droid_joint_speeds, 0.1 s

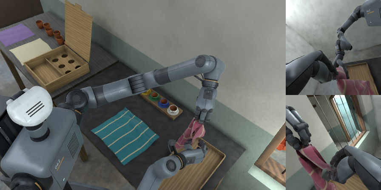R joints 73 35 -75 95 21 -29 139, 629 195 1048, 3 91 -42, 100 -4 -1, 21, tips 17 29 123, 25 65 124, 6 67 124, -14 67 121. L joints 76 52 -21 63 110 -109 -53, 619 234 1167, 0 -15 -99, 5 99 -15, 0, tips 10 -40 123, 23 -43 122, 6 -54 127, -13 -48 121. Torso joints 600. Base. Camera 511 -397 1945, -13 67 -73, 98 20 0

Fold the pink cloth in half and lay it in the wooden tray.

[-0.02, -0.13, 0.01, -0.12, -0.05, 0.00, 0.00, 0.83, 0.000, 0.032, -0.011, -0.001, -0.022, -0.003, 0.000, -0.013, -0.005, 0.005, -0.023, 0.000, 0.00, 0.00, 0.00, 0.00, 0.00, 0.00, 0.00, 1.00, 0.000, 0.000, 0.000, 0.000, 0.000, 0.000, 0.000, 0.000, 0.000, 0.000, 0.000, 0.000, 0.001, 0.000, 0.000, 0.00]
